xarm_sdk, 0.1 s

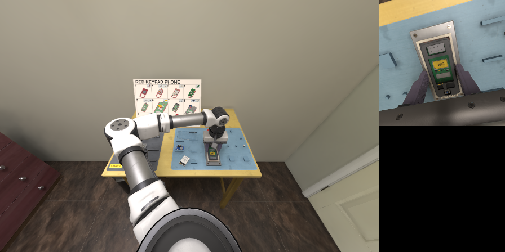R 661 -124 33, 0 0 -100, 1 100 0, 52. Base. Head 0 43. Camera 253 0 585, 73 0 -68, 0 -100 0
arm.set_servo_cartesian([661.4, -124.2, 32.8, -180.0, -0.1, 179.4])
arm.set_gripper_position(400)
base.move(0.0, 0.0, 0.0)
head.move(0.0, 43.0)

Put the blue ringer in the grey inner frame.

arm.set_servo_cartesian([662.4, -122.2, 42.7, -180.0, -0.1, 180.4])
base.move(0.1, 0.0, 0.0)
